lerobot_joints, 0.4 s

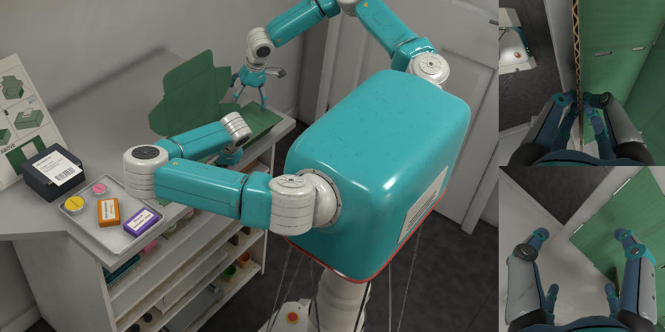R joints 102 45 -118 86 -77 48 146, 552 -217 44, 19 0 -98, 2 100 0, 118, tips 0 -66 123, 66 0 123, 0 65 123, -66 0 123. L joints 79 38 -86 117 -126 69 144, 416 51 34, 36 -20 -91, 73 67 14, 0, tips 0 7 122, 6 0 123, 0 -7 123, -8 0 122. Torso joints 475. Base. Camera -355 917 1164, 44 -56 -70, -77 -64 3
{"right_j1.pos": 101.6, "right_j2.pos": 44.9, "right_j3.pos": -117.9, "right_j4.pos": 86.0, "right_j5.pos": -77.0, "right_j6.pos": 48.1, "right_j7.pos": 146.3, "right_grip.pos": 93, "right_thumb_x.pos": 0.0, "right_thumb_y.pos": -66.4, "right_thumb_z.pos": 123.3, "right_index_x.pos": 65.8, "right_index_y.pos": 0.0, "right_index_z.pos": 123.5, "right_middle_x.pos": 0.0, "right_middle_y.pos": 64.8, "right_middle_z.pos": 123.4, "right_ring_x.pos": -65.8, "right_ring_y.pos": 0.0, "right_ring_z.pos": 123.3, "left_j1.pos": 78.8, "left_j2.pos": 38.3, "left_j3.pos": -85.8, "left_j4.pos": 117.4, "left_j5.pos": -125.7, "left_j6.pos": 69.4, "left_j7.pos": 143.6, "left_grip.pos": 0, "left_thumb_x.pos": 0.0, "left_thumb_y.pos": 6.6, "left_thumb_z.pos": 122.4, "left_index_x.pos": 6.4, "left_index_y.pos": 0.0, "left_index_z.pos": 122.7, "left_middle_x.pos": 0.0, "left_middle_y.pos": -6.6, "left_middle_z.pos": 122.7, "left_ring_x.pos": -8.1, "left_ring_y.pos": 0.0, "left_ring_z.pos": 122.0, "t1.pos": 475.1, "forward.pos": 0.0, "left.pos": 0.0, "turn_left.pos": 0.0}

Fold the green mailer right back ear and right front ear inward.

{"right_j1.pos": 103.4, "right_j2.pos": 44.2, "right_j3.pos": -118.1, "right_j4.pos": 91.4, "right_j5.pos": -77.4, "right_j6.pos": 48.7, "right_j7.pos": 151.8, "right_grip.pos": 94, "right_thumb_x.pos": 0.0, "right_thumb_y.pos": -65.4, "right_thumb_z.pos": 123.4, "right_index_x.pos": 66.1, "right_index_y.pos": 0.0, "right_index_z.pos": 123.4, "right_middle_x.pos": 0.0, "right_middle_y.pos": 65.8, "right_middle_z.pos": 123.1, "right_ring_x.pos": -66.2, "right_ring_y.pos": 0.0, "right_ring_z.pos": 123.2, "left_j1.pos": 78.6, "left_j2.pos": 38.0, "left_j3.pos": -86.1, "left_j4.pos": 116.6, "left_j5.pos": -125.5, "left_j6.pos": 69.0, "left_j7.pos": 143.1, "left_grip.pos": 0, "left_thumb_x.pos": 0.0, "left_thumb_y.pos": -22.0, "left_thumb_z.pos": 98.6, "left_index_x.pos": -31.7, "left_index_y.pos": 0.0, "left_index_z.pos": 83.7, "left_middle_x.pos": 0.0, "left_middle_y.pos": 31.5, "left_middle_z.pos": 83.7, "left_ring_x.pos": 28.0, "left_ring_y.pos": 0.0, "left_ring_z.pos": 85.9, "t1.pos": 474.9, "forward.pos": 0.0, "left.pos": 0.0, "turn_left.pos": 0.0}
